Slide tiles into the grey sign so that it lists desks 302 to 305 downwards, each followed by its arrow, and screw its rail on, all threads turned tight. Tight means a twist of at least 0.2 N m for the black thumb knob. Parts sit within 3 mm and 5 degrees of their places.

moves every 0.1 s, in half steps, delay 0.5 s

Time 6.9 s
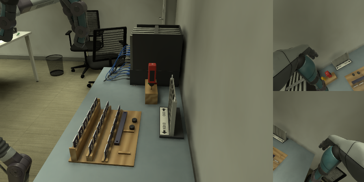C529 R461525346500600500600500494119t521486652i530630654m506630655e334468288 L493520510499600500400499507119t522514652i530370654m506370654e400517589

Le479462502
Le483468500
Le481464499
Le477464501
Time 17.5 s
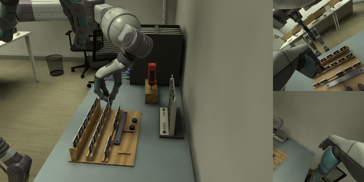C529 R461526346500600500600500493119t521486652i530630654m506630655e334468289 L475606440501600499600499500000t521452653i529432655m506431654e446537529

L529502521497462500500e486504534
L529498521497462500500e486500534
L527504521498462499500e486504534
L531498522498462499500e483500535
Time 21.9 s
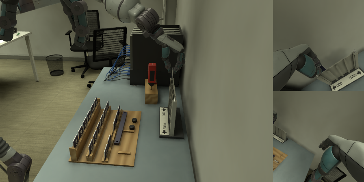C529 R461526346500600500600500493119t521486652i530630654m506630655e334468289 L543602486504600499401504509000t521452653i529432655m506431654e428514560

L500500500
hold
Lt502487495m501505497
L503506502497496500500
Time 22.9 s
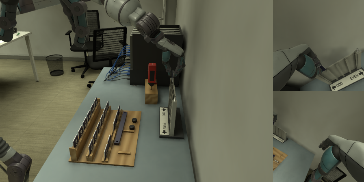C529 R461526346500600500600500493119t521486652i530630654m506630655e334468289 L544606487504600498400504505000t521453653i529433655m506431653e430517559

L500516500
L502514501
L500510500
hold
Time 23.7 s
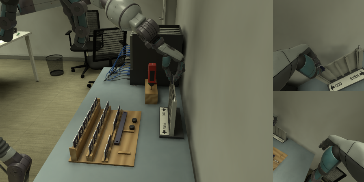C529 R461526346500600500600500493119t521486652i530630654m506630655e334468289 L544612487505600498400505504000t521453653i529433655m506431653e431520558

Lt500501500i500499500m500499500
hold
Lt500500499i500499500m500498500
Lt500501500i500499500
Lt500504500i500495500m500496500
Lt500504500
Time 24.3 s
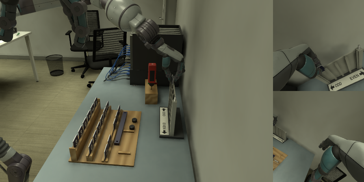C529 R461526346500600500600500493119t521486652i530630654m506630655e334468289 L544612487505600498400505504002t521454653i529433655m506431653e431520558

Li500495500
Lt501501500
Lm500499501
hold
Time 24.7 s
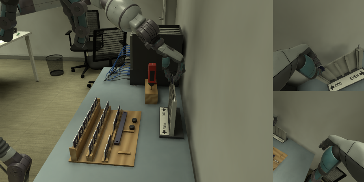C529 R461526346500600500600500493119t521486652i530630654m506630655e334468289 L544612487505600498400505504005t521455653i529431655m506429654e431520558

L500494500
L499484502t500501500
L497474500500504500500e496482502
L490466498500510500500
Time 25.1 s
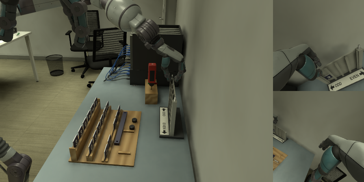C529 R461526346500600500600500493119t521486652i530630654m506630655e334468289 L544612487505600498400505504013t521459653i529426655m506426654e431520558

L481466496500520500500
L472478495500530500500
L467490494502536501500
L466496496502538501500e479498527
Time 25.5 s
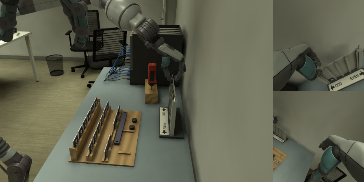C529 R461526346500600500600500493119t521486652i530630654m506630655e334468289 L544610487505600498400505504014t521459653i529425655m506425655e430518559

L465498495500540500500e479500527
L466500493500540500500
L466502493500538500500
L465504495499538502500
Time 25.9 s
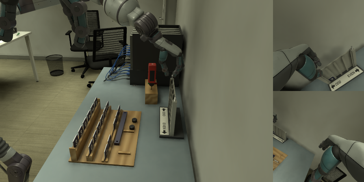C529 R461526346500600500600500493119t521486652i530630654m506630655e334468289 L540605486505600498402505518015t521460653i529425655m506425655e427517563

L463502494500538503500
L465502495502540501500
L464504492500540500500
L466508493499538502500
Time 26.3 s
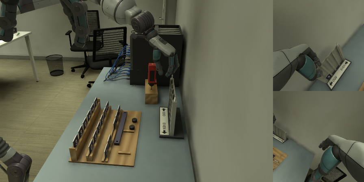C529 R461526346500600500600500493119t521486652i530630654m506630655e334468289 L532604484505600498413505549015t521460653i529425655m506425655e422518569

L466508493500538503500e497528508
L466510493502538501500e499528504
L464512492502540501500e500530503
L465512495499540502500e503526500
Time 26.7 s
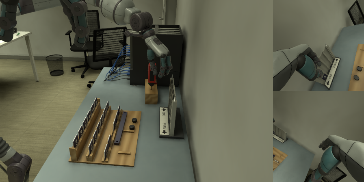C529 R461526346500600500600500494119t521486652i530630654m506630655e334468289 L524604483504600498430505572015t521460653i529425655m506425655e419524574

L465516495500538503500
L466516493502538501500
L464520492502538501500
L466520493502538501500
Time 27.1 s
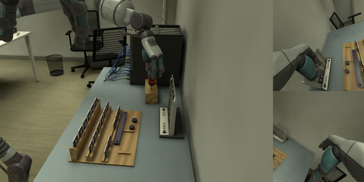C529 R461526346500600500600500493119t521486652i530630654m506630655e334468289 L516606481504600497453504588015t521460653i529425655m506425655e418530575

L466518493502538501500
L466518493502538501500e511512488
L466518493502538501500e512510486
L464516492500538503500e513510485
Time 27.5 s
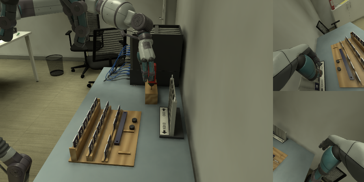C529 R461526346500600500600500493119t521486652i530630654m506630655e334468289 L509609480503600497481504598015t521460653i529425655m506425655e419536575

L464518492502538501500e513512485
L467516491502538501500e514510483
L466518493502540501500e515510482
L466518493502540501500e515508482
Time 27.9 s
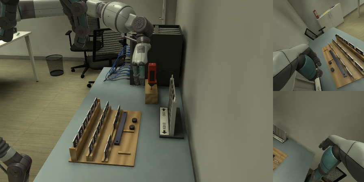C529 R461526346500600500600500493119t521486652i530630654m506630655e334468289 L501613478502600497509503600015t521460653i529425655m506425655e421539573

L466518493502538501500
L466518493502538501500
R500500500 L466516493502538501500
L465516490503538500500e517502480
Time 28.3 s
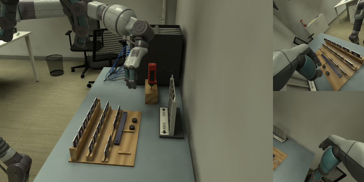C529 R461526346500600500600500493119t521486652i530630654m506630655e334468289 L494616477501600497537502593015t521460653i529425655m506425655e423541570

L464518492503538500500e517500480
L464518492502538501500e515502479
L467516491502538501500
L467516491502538501500
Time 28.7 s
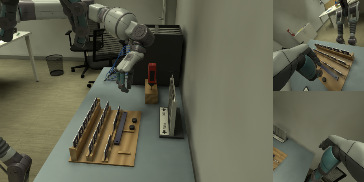C529 R461526346500600500600500493119t521486652i530630654m506630655e334468289 L486620475501600497563502578015t521460653i529425655m506425655e426544567

L463520494502538501500
L464516492503538500500
L466516493503538500500e515498479
L466518493502538501500e515498479
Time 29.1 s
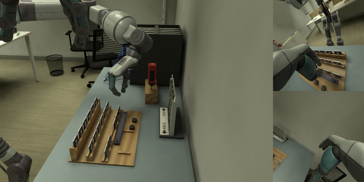C529 R461525346500600500600500493119t521486652i530630654m506630655e334468289 L478624473501600498582501557015t521460653i529425655m506425655e429544563

L465520490502538501500e515502479
L465522490503538500500
L470528494503534500500
L475534494502528501500
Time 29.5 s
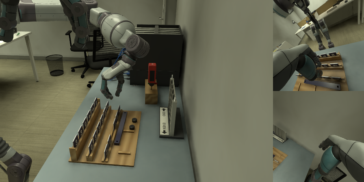C529 R461526346500600500600500493119t521486652i530630654m506630655e334468289 L471628472500600499595500532015t521460653i529425655m506425655e431545559

L482536497502518501500
L491530499500508500500
L497520500
hold
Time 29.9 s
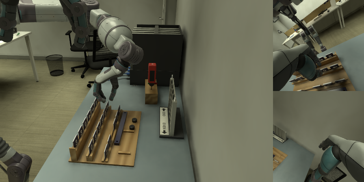C529 R461526346500600500600500493119t521486652i530630654m506630655e334468289 L463632470500600500600500504015t521460653i529425655m506425655e434547555

hold
L500500500
hold
L500504500
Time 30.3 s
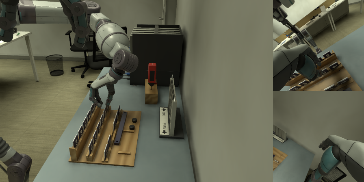C529 R461526346500600500600500493119t521486652i530630654m506630655e334468289 L460639470500600500600500492015t521460653i529425655m506425655e435550553

L500508500e503496495
L500518500
L503530500
L501534498500502500500
L501526498
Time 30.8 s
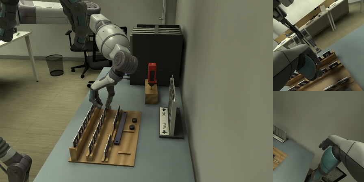C529 R461526346500600500600500493119t521486652i530630654m506630655e334468289 L460640470500600500600500492015t521460653i529425655m506425655e435550553

L500518500t500497501i500505500m499503500
L499510502t500496501i500506500m499505500
Lt500495500i500507500m500505500
L500500500t500494500i500507500m500505500
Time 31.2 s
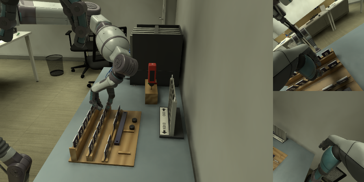C529 R461526346500600500600500493119t521486652i530630654m506630655e334468289 L460644470500600500600500493015t521460653i529425655m506425655e435551552

Lt500494500m500505500
Lt500499500i500502499m500505500
Lt501494498i500506498m500501499
L500496500t501488495i500509496m500502498
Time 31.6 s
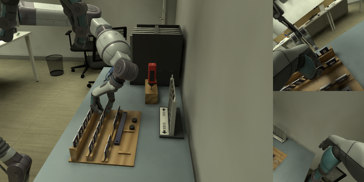C529 R461526346500600500600500493119t521486652i530630654m506630655e334468289 L460648470500600500600500492008t521457654i529430655m505428655e435554551

L500486500t502483494i500511496m500502498
L504472501500496500500t502485495
L509456501500490500500m501503498e499474509
L517452500500482500500m501504498e496472512
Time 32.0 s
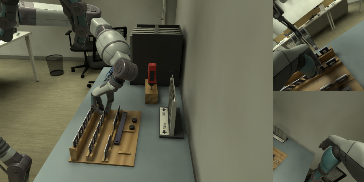C529 R461526346500600500600500493119t521486652i530630654m506630655e334468289 L460648470500600500600500492003t521456654i529433655m506433655e435554551

L526456501500472500500e492480514
L532466503499464502500e490490518
L534472504497462500500e489492519
L535476503498462499500e489494519
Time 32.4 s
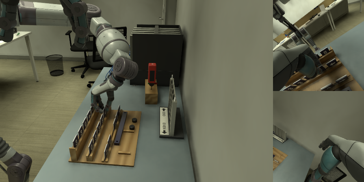C529 R461526346500600500600500493119t521486652i530630654m506630655e334468289 L461644470500600500600500494000t521454653i530434655m505432654e435551553

L535474503498462499500e490492518
L533476501497462500500e490494518
L535476503497462500500
L535476503498462499500
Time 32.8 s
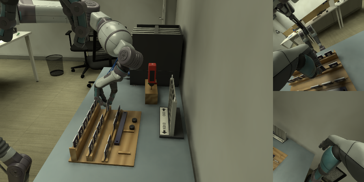C529 R461526346500600500600500493119t521486652i530630654m506630655e334468289 L467635470500600500599500516000t521454653i530434655m506432654e433548556

L534478504498462499500
L534476504498462499500e489490516
L535476503498462499500e490486515
L533476501498462499500e490488515
